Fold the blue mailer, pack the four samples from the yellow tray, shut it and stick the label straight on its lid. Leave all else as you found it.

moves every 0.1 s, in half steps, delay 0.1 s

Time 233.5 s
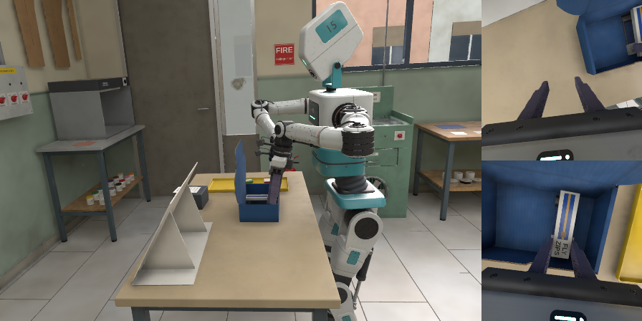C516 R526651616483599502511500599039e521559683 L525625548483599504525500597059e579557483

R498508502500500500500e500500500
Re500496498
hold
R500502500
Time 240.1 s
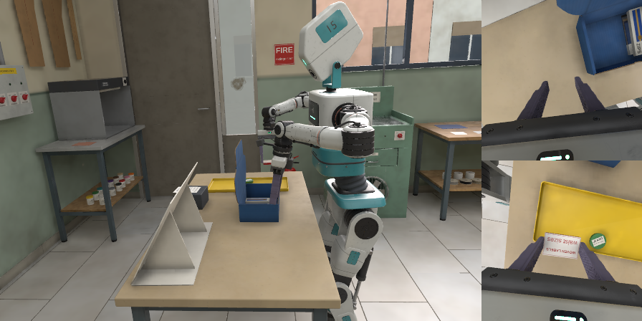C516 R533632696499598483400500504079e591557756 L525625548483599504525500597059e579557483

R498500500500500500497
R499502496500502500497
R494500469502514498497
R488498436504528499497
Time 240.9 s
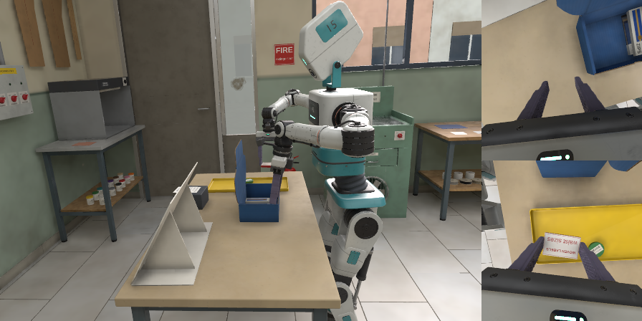C516 R530631677496599487405501533079e568551750 L525625548483599504525500597059e579557483

R477494374502558500500e368478395
R477496374500558500500e383482383
R475496374500558502500
R475494374500558504500
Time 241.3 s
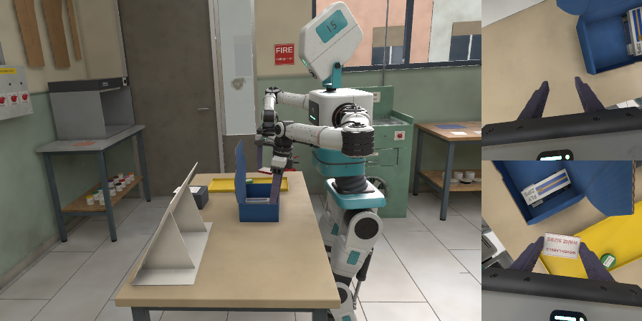C516 R525630650492599492428500570079e539546727 L525625548483599504525500597059e579557483

R475494374498558504500
R475496376498558504500e454498367
R475496376498558504500e468494365
R475496376497558506500
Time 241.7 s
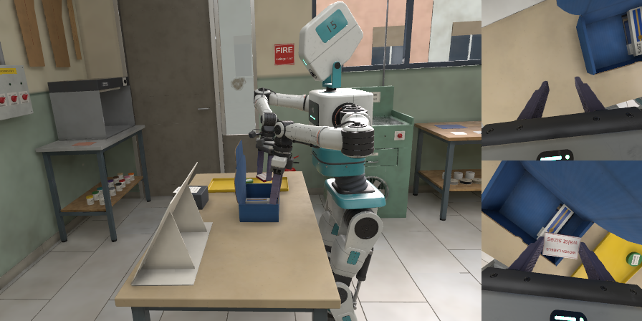C516 R520630623488599497464499593079e524545698 L525625548483599504525500597059e579558483

R477500378497556508500
R477512390497552508500
R482540431496534503500
R487568474
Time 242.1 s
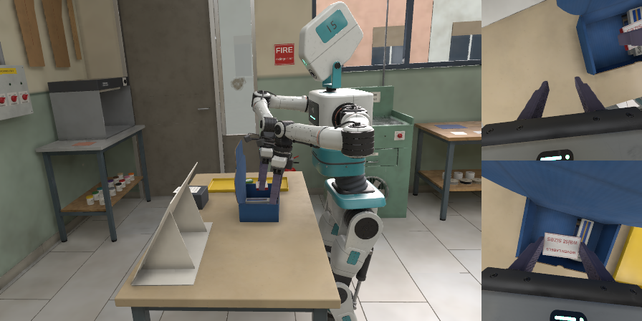C516 R515630599484599502500498600079e522547668 L525625548483599504525500597059e579557483

R490584497498502502500
R496584501500500502497
R500574502500500500497
R500560502500500500497
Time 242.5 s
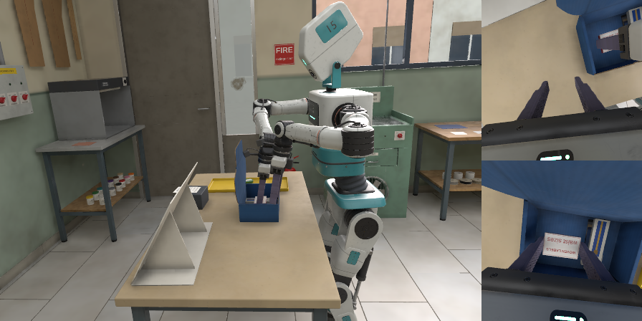C516 R513647593483598502510500599079e523556663 L525625548483599504525500597059e579557483

R498542502500500500497
R498526500498500502513
R500512500
R500504500500500500500
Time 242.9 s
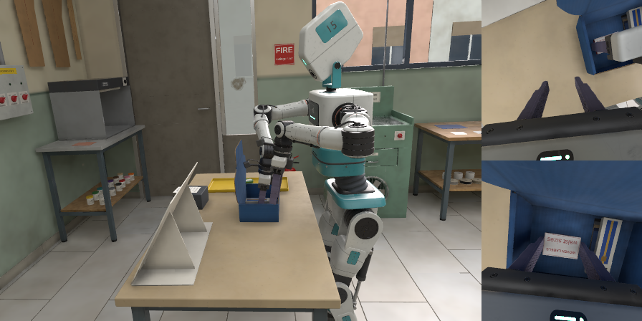C516 R513657593483598502511500599079e523562662 L525625548483599504525500597059e579557483

hold
R500496500
R502478500
R500456500
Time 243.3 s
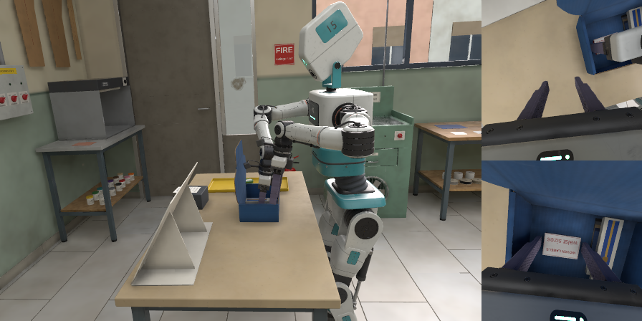C516 R513657593483598502511500599092e523562662 L525625548483599504525500597059e579557483

R500426500
R504404500
R504396500
R505402509500498498497
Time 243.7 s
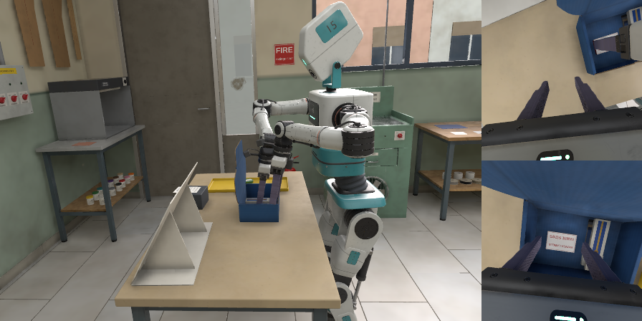C516 R513642593482598502511500599092e522554664 L525625548483599504525500597059e579557483

R505436555502480498500
R507472604502462496500
R506490630500456496497e505480644
R506496634500454496500
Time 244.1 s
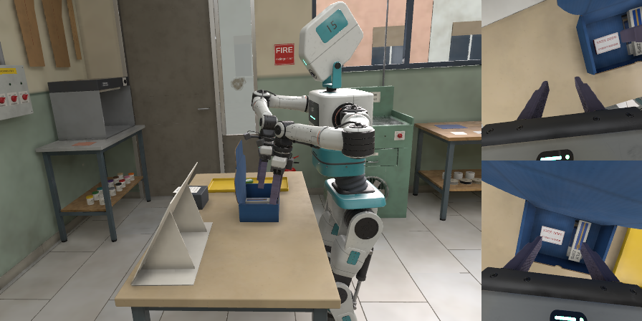C516 R515627604483599500496500600089e522545678 L525625548483599505525500597059e579557483

R504498631502452496497
R500502631502452496500
R496506632502454496497
R490510632500454498500
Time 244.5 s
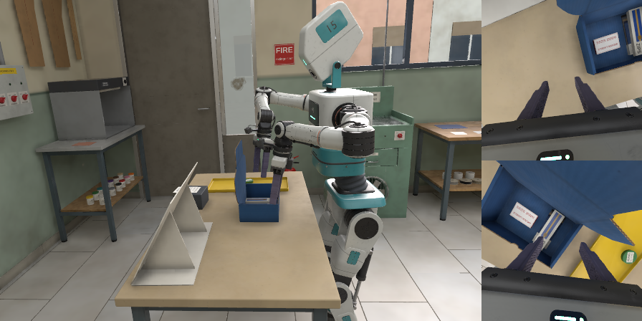C516 R515626633486599494462500592083e529544710 L525625548483599505525500597059e579557483

R484514629500454498497e586514617
R480520629500456498500e591516600
R475520624500456500497e589518581
R471522625500454502500
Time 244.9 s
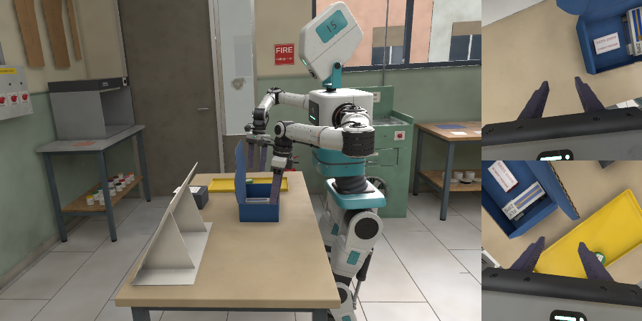C516 R512629661490599489433501574077e547548736 L525625548483599505525500597059e579558483

R469522625500454502497
R471524621500456502500
R477520604500462504497
R484514581500470504500
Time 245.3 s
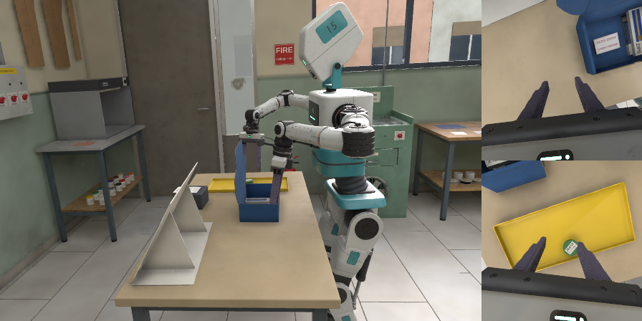C516 R506634688493599485413501549071e564553748 L525625548483599505525500597059e579558483

R491506543502484502500
R496502514
hold
hold
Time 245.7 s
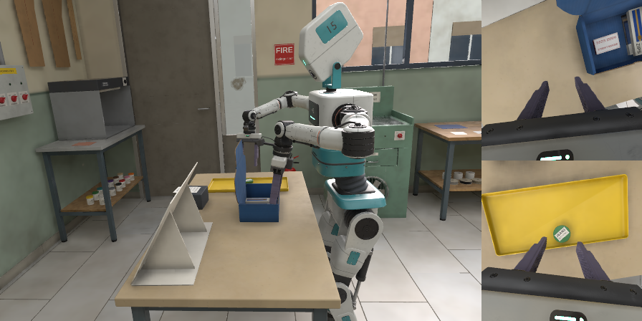C516 R503636699494598483407500536068e569555751 L525625548483599504525500597059e579558483

R497522494
R496546487e481500492
R494564483e473504489
R494570483e471514488
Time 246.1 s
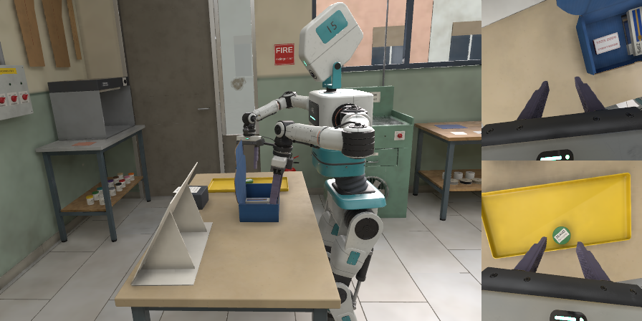C516 R503641698494599484407500536068e567555750 L525625548483599504525500597059e579558483

R497562490
R499546496
R498534498
R500524500
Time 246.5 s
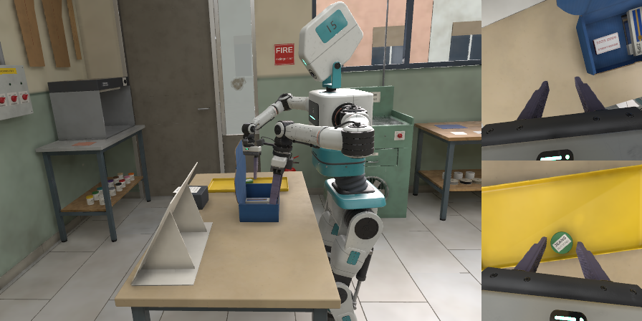C516 R502654695494599484407500536068e562558747 L525625548483599504525500597059e579558483

R500512500
hold
hold
R500500500500500500494
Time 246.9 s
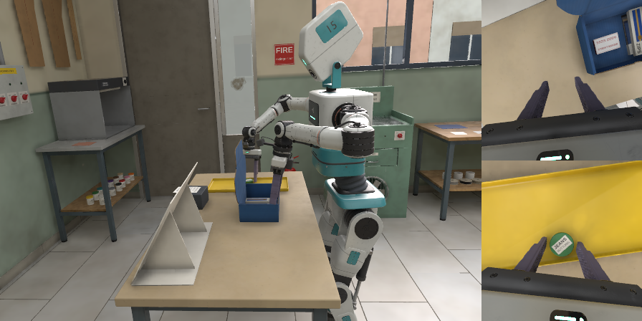C516 R502657695493598484407500536068e561559747 L525625548483599504525500597059e579558483

hold
hold
hold
R500500500500500500494
hold
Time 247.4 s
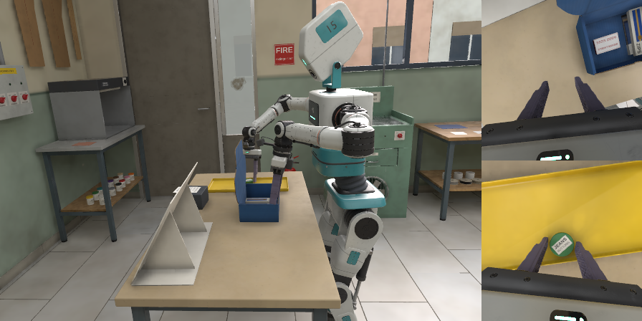C516 R502657695494598484407500536062e561559747 L525625548483599504525500597059e579558483

R500500500500500500494
hold
R500500500500500500494
hold
R500496500500500500494
R500478500
